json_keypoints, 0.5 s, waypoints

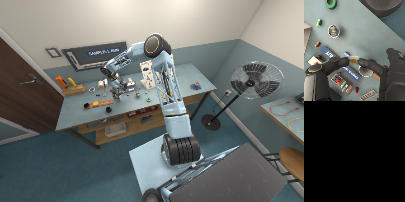R 760 125 115, -8 -21 -97, -48 86 -15, 22, tips 0 -26 158, 30 100 174, 0 20 160, -30 100 174. Base. Camera 8 171 857, 55 -27 -79, -43 -90 0
{"arm": {"points": [769.8, 150.7, 231.8, 769.9, 107.0, 118.0, 749.7, 143.4, 111.8], "thumb": [0.0, -25.8, 157.8], "index": [30.3, 100.0, 174.1], "middle": [0.0, 19.6, 160.2], "ring": [-30.3, 100.0, 173.6]}, "base": [0.0, 0.0, 0.000]}

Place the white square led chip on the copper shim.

{"arm": {"points": [724.3, -48.6, 238.4, 715.6, -85.6, 123.8, 716.4, -58.7, 118.3], "thumb": [0.0, -22.7, 156.2], "index": [30.3, 100.0, 174.2], "middle": [0.0, 14.7, 158.1], "ring": [-30.3, 100.1, 173.5]}}
